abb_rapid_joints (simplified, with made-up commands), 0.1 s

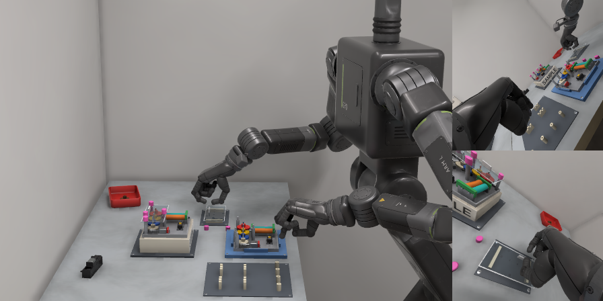R joints -14 41 -8 120 8 -61 46, 372 -334 33, 11 0 -99, 96 -26 10, 4, tips 18 33 106, 18 61 108, 7 43 75, -10 41 66, -21 39 60. L joints -20 54 -46 139 -49 -32 64, 249 99 106, 52 -25 -82, -64 53 -56, 0, tips 21 -44 80, 17 -48 125, 6 -44 74, -10 -40 66, -22 -39 59. Torso joints 357. Base. Camera 614 1689 762, -14 -95 -27, -99 14 0
T_ROB_R: MoveAbsJ [-14.3,40.9,-7.9,119.7,7.9,-60.9,46.5], v10, fine, tool0;
T_ROB_R: g_MoveTo 3.5;
T_ROB_R: Set_thumb [17.5,33.4,106.4];
T_ROB_R: Set_index [18.3,60.8,108.0];
T_ROB_R: Set_middle [6.6,43.2,74.6];
T_ROB_R: Set_ring [-10.2,40.5,66.2];
T_ROB_R: Set_little [-21.2,39.3,59.9];
T_ROB_L: MoveAbsJ [-20.5,53.9,-46.0,138.6,-49.0,-31.8,64.3], v10, fine, tool0;
T_ROB_L: g_MoveTo 0.0;
T_ROB_L: Set_thumb [21.0,-44.0,80.4];
T_ROB_L: Set_index [17.1,-48.2,124.6];
T_ROB_L: Set_middle [5.8,-43.8,74.1];
T_ROB_L: Set_ring [-10.0,-40.0,65.7];
T_ROB_L: Set_little [-22.2,-38.5,59.4];
Set_torso [356.6];
Set_base [0.0,0.0,0.0];

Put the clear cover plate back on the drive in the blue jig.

T_ROB_R: MoveAbsJ [-14.8,40.4,-7.8,119.0,7.0,-60.0,46.8], v60, fine, tool0;
T_ROB_R: Set_thumb [17.6,32.9,107.0];
T_ROB_R: Set_index [18.3,60.2,107.6];
T_ROB_R: Set_middle [6.6,43.2,74.7];
T_ROB_R: Set_ring [-10.4,40.7,65.7];
T_ROB_R: Set_little [-21.6,39.3,60.1];
T_ROB_L: Set_thumb [21.2,-44.3,79.7];
T_ROB_L: Set_index [16.7,-48.2,125.0];
T_ROB_L: Set_middle [5.8,-43.8,74.0];
T_ROB_L: Set_ring [-10.1,-40.1,65.8];
T_ROB_L: Set_little [-22.1,-38.5,59.4];
